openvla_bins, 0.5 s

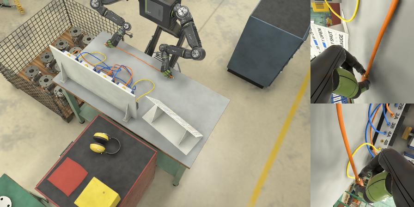R -393 -484 2166, -87 13 47, -5 94 -35, 3, tips 15 33 124, 16 58 126, 6 45 63, -10 42 56, -22 41 51. L 118 -219 2098, 59 69 41, 56 -72 41, 2, tips 15 -35 124, 16 -59 126, 7 -44 66, -10 -41 58, -22 -40 53. Base. Camera 2550, 3 -48 -88

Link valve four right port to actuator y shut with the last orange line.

128 128 128 128 128 128 0 128 128 128 128 128 128 128 128 128 128 128 128 128 128 128 113 123 103 127 152 172 1 128 134 130 126 120 131 128 127 127 128 126 127 128 128 127 128 128 128
